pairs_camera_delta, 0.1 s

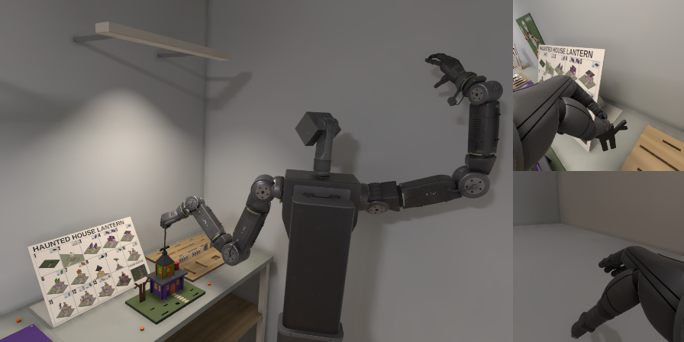R 629 -351 1135, -16 -16 97, -40 -89 -21, 81, tips 13 -10 103, 18 89 104, 3 90 105, -11 90 102, -24 88 86. L -431 261 1502, -37 74 56, 88 8 47, 0, tips 13 -31 104, 14 -43 105, 6 -37 56, -8 -35 50, -18 -34 45. Base. Camera 818, 6 -98 -21

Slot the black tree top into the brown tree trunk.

R: position x=+0 y=+0 z=-1 index index_x=+0 index_y=+0 index_z=+0 middle middle_x=+0 middle_y=+0 middle_z=+0 ring ring_x=+0 ring_y=+0 ring_z=+0 little little_x=+0 little_y=+0 little_z=+0 | L: position x=-9 y=+8 z=-68 rotation rx=+1.0 ry=-9.3 rz=-1.7 thumb thumb_x=+1 thumb_y=-6 thumb_z=-1 index index_x=+1 index_y=+5 index_z=-2 middle middle_x=+0 middle_y=+0 middle_z=+0 ring ring_x=+0 ring_y=+0 ring_z=+0 little little_x=+0 little_y=+0 little_z=+0 | base forward=+0 left=+0 turn_left=+0.0
